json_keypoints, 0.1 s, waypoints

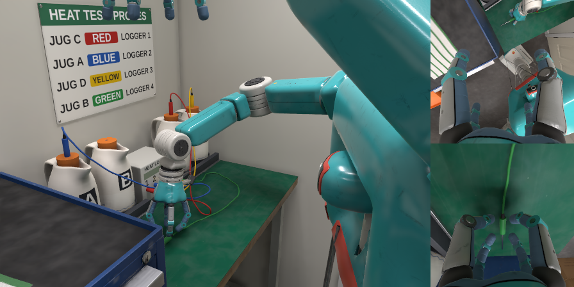R 487 -235 38, 5 16 -99, -41 91 13, 38, tips 0 -26 123, 25 0 123, 0 25 123, -26 0 123. L 417 -37 543, 0 0 -100, 0 -100 0, 126, tips 0 73 123, 73 0 123, 0 -73 123, -73 0 123. Base. Camera 230 468 532, 18 -92 -34, -98 -19 0
{"right": {"points": [480.5, -254.7, 156.6, 498.3, -261.4, 34.7, 474.9, -209.1, 42.1], "thumb": [0.0, -25.9, 122.9], "index": [25.3, 0.0, 123.0], "middle": [0.0, 25.2, 123.2], "ring": [-25.8, 0.0, 122.9]}, "left": {"points": [417.4, -36.5, 662.6, 417.4, -109.9, 542.9, 417.3, 36.2, 542.4], "thumb": [0.0, 72.7, 123.1], "index": [72.8, 0.0, 123.1], "middle": [0.0, -72.8, 123.1], "ring": [-72.8, 0.0, 123.1]}, "base": [0.0, 0.0, 0.000]}

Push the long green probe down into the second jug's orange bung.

{"right": {"points": [479.1, -255.7, 133.9, 494.8, -257.9, 12.6, 475.7, -214.7, 18.7], "thumb": [0.0, -21.0, 122.9], "index": [20.4, 0.0, 123.0], "middle": [0.0, 19.1, 123.2], "ring": [-20.4, 0.0, 123.0]}, "left": {"points": [417.7, -36.6, 662.6, 417.7, -109.8, 542.7, 417.6, 36.3, 542.5]}, "base": [-0.6, 0.0, 0.000]}
